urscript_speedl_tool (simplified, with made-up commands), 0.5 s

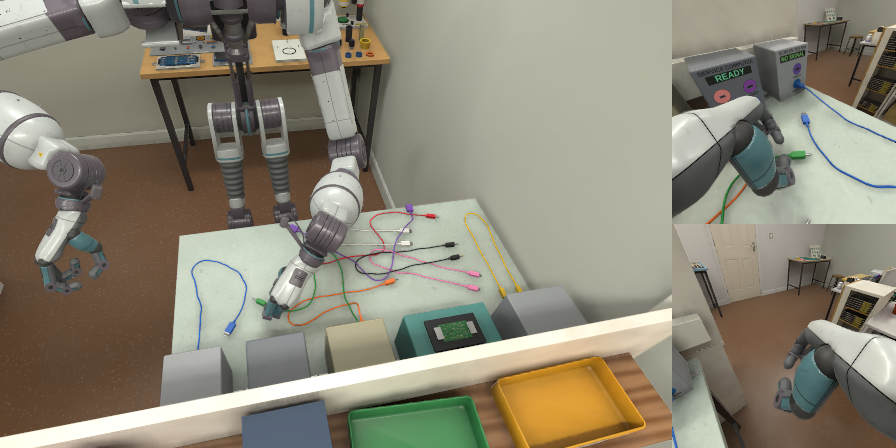R -532 781 470, 34 88 -32, -68 0 -73, 8, tips 24 38 133, 26 79 136, 9 54 92. L -135 916 506, -45 89 9, 20 0 98, 11, tips 24 -36 134, 26 -81 136, 9 -54 93. Base. Camera 943, 3 76 65, 100 -4 0

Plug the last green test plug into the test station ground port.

right: speedl(in_tool([0.000, 0.001, 0.000, 0.00, 0.00, 0.00]), a=5)
right: rq_move(238)
right: set_thumb([0.000, 0.000, 0.000])
right: set_index([0.000, 0.000, 0.000])
right: set_middle([0.000, 0.000, 0.000])
left: speedl(in_tool([0.018, 0.003, 0.031, -0.13, 0.00, 0.26]), a=5)
left: rq_move(233)
left: set_thumb([0.000, 0.000, 0.000])
left: set_index([0.000, 0.000, 0.000])
left: set_middle([0.000, 0.000, 0.000])
set_base([0.000, 0.000, 0.000])
